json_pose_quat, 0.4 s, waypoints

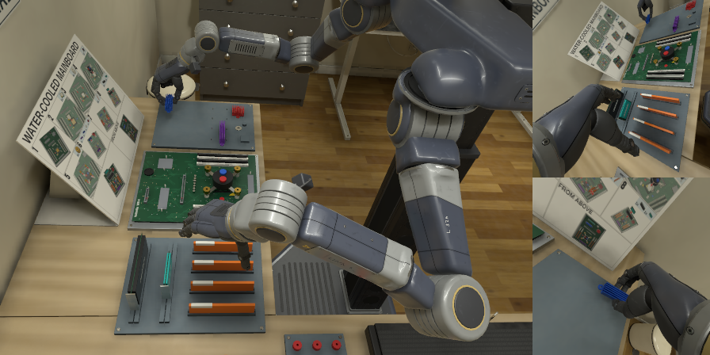R 579 -319 47, 0 0 -100, 100 1 0, 17, tips 15 31 124, 25 63 125, 6 64 125, -10 41 57, -22 41 52. L 413 309 192, 0 0 -100, -71 70 0, 96, tips 15 12 123, 21 -106 124, 4 -106 125, -13 -107 122, -28 -104 102. Base. Camera 424 746 825, -12 -69 -72, -99 6 10
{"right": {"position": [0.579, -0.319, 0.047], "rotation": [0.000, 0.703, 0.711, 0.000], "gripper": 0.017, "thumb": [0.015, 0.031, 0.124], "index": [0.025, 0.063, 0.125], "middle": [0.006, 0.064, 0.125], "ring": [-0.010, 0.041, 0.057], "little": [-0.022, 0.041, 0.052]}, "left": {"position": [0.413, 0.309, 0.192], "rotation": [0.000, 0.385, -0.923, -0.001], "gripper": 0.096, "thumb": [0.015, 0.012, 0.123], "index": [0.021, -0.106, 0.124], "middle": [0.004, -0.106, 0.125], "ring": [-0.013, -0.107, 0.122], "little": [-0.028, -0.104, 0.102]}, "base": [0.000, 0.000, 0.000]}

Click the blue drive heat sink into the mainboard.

{"right": {"position": [0.575, -0.229, 0.057], "rotation": [0.001, 0.697, 0.717, -0.001], "gripper": 0.004, "thumb": [0.017, 0.045, 0.120], "index": [0.023, 0.055, 0.123], "middle": [0.006, 0.058, 0.123], "little": [-0.022, 0.042, 0.051]}}
